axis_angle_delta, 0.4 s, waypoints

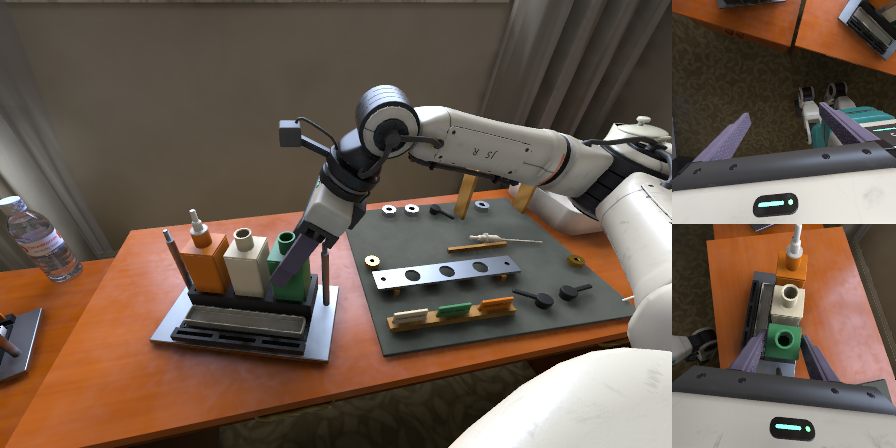R 458 -167 107, 33 39 -86, 75 -66 -2, 63. L 281 301 366, 0 0 -100, 0 -100 0, 128. Base. Head -34 37. Camera 142 -49 431, 66 -44 -61, -56 -83 0

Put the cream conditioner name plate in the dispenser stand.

right position: -0.4 -0.5 6.6; rotation: -0.64 0.22 0.73 0.3
left position: 0.0 0.0 0.0
base: 0.0 0.0 0.0
head: 0.1 0.0
